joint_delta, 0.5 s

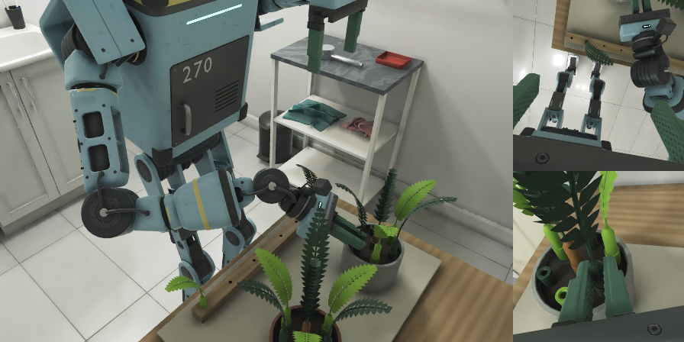R joints 43 28 -52 102 5 -47 43, 573 -92 128, 83 33 -44, 37 -93 0, 12. L joints 115 1 -68 71 98 -115 75, 430 -28 453, 0 0 -100, 0 -100 0, 110. Torso joints 508. Base. Camera 770 -639 730, -51 60 -62, 76 65 0

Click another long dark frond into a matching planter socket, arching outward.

R508503497507522478492515 L503500501500500499501500 B500500500
